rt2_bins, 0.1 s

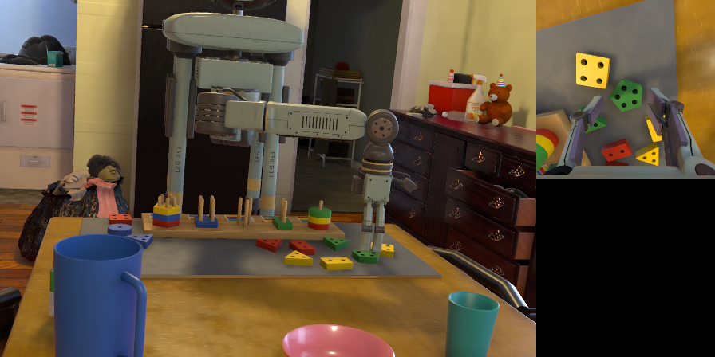R 722 246 54, 0 0 -100, 98 -18 0, 70. Base. Camera 2036 -239 451, -96 19 -20, 17 98 8

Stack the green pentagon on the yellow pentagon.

0 128 128 126 128 128 128 105 128 128 128
